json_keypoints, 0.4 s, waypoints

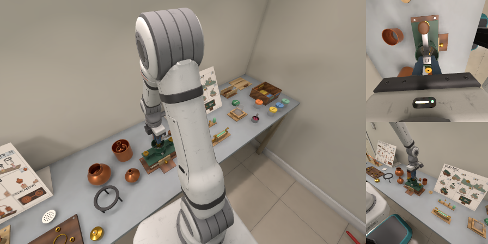R 463 -18 166, 0 1 -100, -99 -10 0, 19. Base. Camera -7 110 790, 59 -35 -73, -50 -86 0
{"arm": {"points": [463.8, -18.7, 285.6, 483.0, -15.9, 165.6, 443.7, -20.1, 165.7]}, "base": [0.0, 0.0, 0.000]}

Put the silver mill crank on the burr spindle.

{"arm": {"points": [463.3, -15.6, 286.2, 477.6, -13.4, 166.1, 448.3, -16.5, 166.2]}}
